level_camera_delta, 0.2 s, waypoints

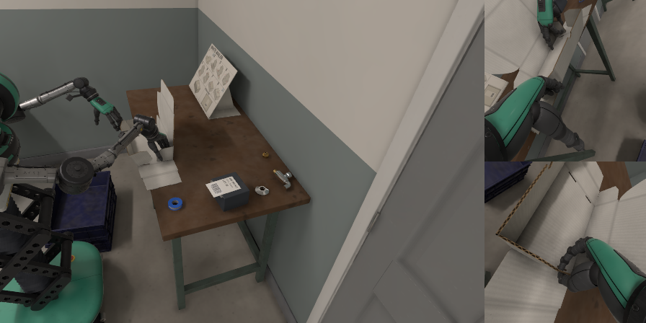R -288 861 1064, 35 91 -20, -20 28 94, 39, tips 16 39 123, 23 50 119, 3 135 117, -14 120 116, -27 107 100. L -586 852 1268, 3 100 -2, -94 4 35, 96, tips 15 15 122, 21 -108 123, 4 -108 124, -13 -108 121, -28 -105 102. Base. Camera 1771, 5 63 78, 100 -8 0

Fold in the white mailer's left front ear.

R501513498495500500486t502515495i497491495m506503497r500499501l499499501 L575503514499518498500t500499500i500500500m500500500r500500500l500499500 B500500500
